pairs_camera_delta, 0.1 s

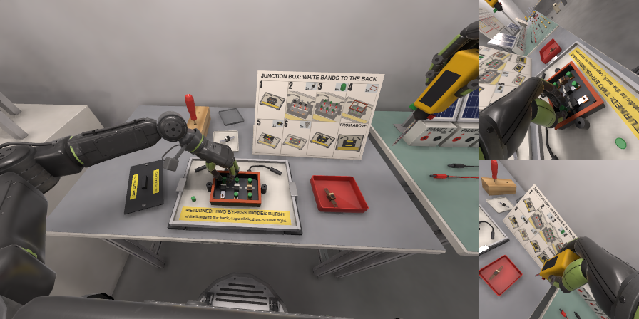R 405 -147 329, 0 67 75, -28 -72 64, 36, tips 17 21 124, 21 71 126, 4 72 125, -13 67 121, -28 67 109. L -49 57 545, 6 66 75, -100 1 8, 14, tips 15 -33 124, 24 -62 126, 6 -61 125, -10 -42 58, -22 -41 53. Base. Head 4 48. Camera 480, 0 -66 -75

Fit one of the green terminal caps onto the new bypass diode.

R: position x=+0 y=-1 z=-1 grip=-15 thumb thumb_x=+1 thumb_y=+34 thumb_z=-12 index index_x=-1 index_y=-19 index_z=-6 middle middle_x=+0 middle_y=-12 middle_z=-4 ring ring_x=+1 ring_y=-5 ring_z=-1 little little_x=+0 little_y=+0 little_z=+0 | L: position x=+0 y=-6 z=-7 rotation rx=+0.2 ry=-0.2 rz=+0.2 grip=-1 thumb thumb_x=+0 thumb_y=+0 thumb_z=+0 index index_x=-1 index_y=+1 index_z=+0 middle middle_x=+0 middle_y=+0 middle_z=+0 ring ring_x=+0 ring_y=+1 ring_z=+4 little little_x=+1 little_y=+1 little_z=+3 | base forward=+0 left=+0 turn_left=+0.0 | head pan=+0.2 tilt=+0.0
